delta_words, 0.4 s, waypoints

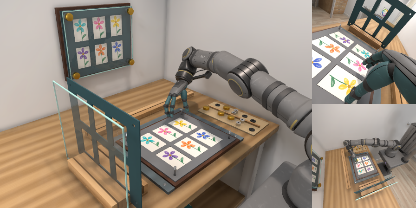R 92 446 815, 10 95 -28, -75 -11 -65, 75, tips 12 -7 104, 17 81 106, 3 81 105. Base. Camera 511, 1 45 89, 100 -2 0

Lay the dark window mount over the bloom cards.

R left 73 up 16 away 20 tipaway 2 cw 20 tipleft 17 close 28t500513500i501484499m500485500 B500500500
